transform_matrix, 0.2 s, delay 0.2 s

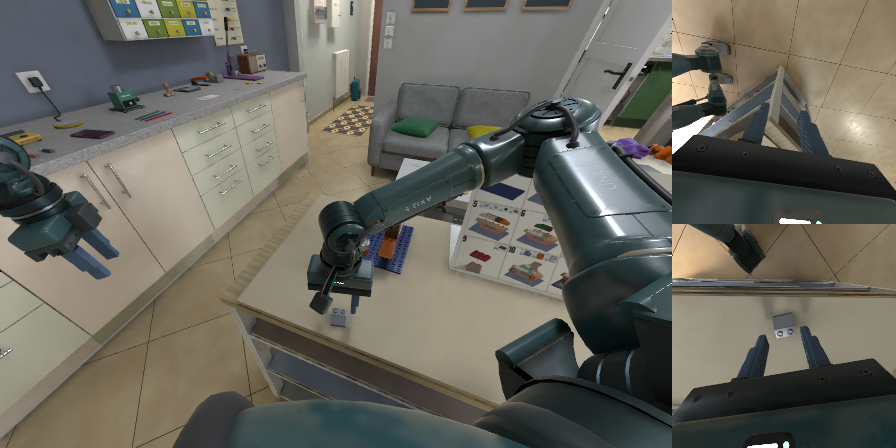R 352 -145 66, 0 1 -100, 51 86 1, 45. L 546 245 165, -1 -12 -99, 100 -5 -1, 40. Base. Head -23 40. Camera 108 -33 507, 70 -30 -64, -39 -92 0
right matrix: -0.861 0.508 0.001 0.352 0.508 0.861 0.005 -0.145 0.002 0.005 -1.000 0.066; gripper: 0.045
left matrix: 0.046 0.999 -0.014 0.546 0.992 -0.047 -0.116 0.245 -0.117 -0.009 -0.993 0.165; gripper: 0.040
base: 0.000 0.000 0.000
head: -0.400 0.700

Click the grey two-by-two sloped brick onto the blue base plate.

right matrix: -0.862 0.507 -0.001 0.353 0.507 0.862 0.006 -0.145 0.004 0.005 -1.000 0.063
left matrix: 0.046 0.999 -0.014 0.546 0.992 -0.047 -0.116 0.245 -0.117 -0.009 -0.993 0.166
